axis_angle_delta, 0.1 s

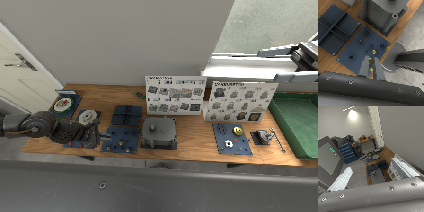R 411 -290 549, 10 97 -24, 99 -13 -8, 110. L 314 290 132, 20 -43 -88, -92 -40 0, 12. Base. Head 3 56. Camera 120 4 750, 56 3 -83, 5 -100 0

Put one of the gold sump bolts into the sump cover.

right position: 0.1 0.0 0.0
left position: 2.1 -2.8 3.0; rotation: 0.00 0.00 1.00 3.0; gripper: 0.0
base: 0.0 0.0 0.0
head: -0.1 -0.1
